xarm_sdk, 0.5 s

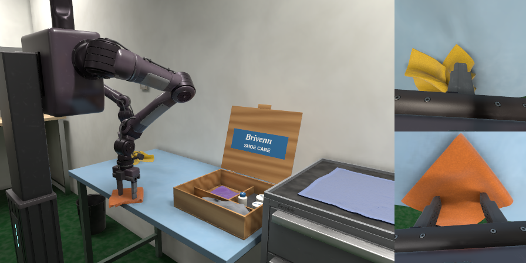R 227 -57 16, 0 0 -100, 26 -97 0, 65. L 482 295 82, 11 -1 -99, -90 43 -10, 0. Base. Camera -363 -1035 523, 71 68 -21, 69 -72 0
right.set_servo_cartesian([227.5, -57.1, 16.3, -179.9, 0.0, 15.2])
right.set_gripper_position(500)
left.set_servo_cartesian([482.2, 295.5, 81.7, -174.3, 2.3, -115.3])
left.set_gripper_position(0)
base.move(0.0, 0.0, 0.0)

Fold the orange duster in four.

right.set_servo_cartesian([225.3, -58.4, 35.9, -180.4, 0.1, 11.6])
right.set_gripper_position(523)
left.set_servo_cartesian([482.2, 295.4, 81.7, -174.3, 2.4, -115.3])
base.move(-0.1, 0.0, 0.0)
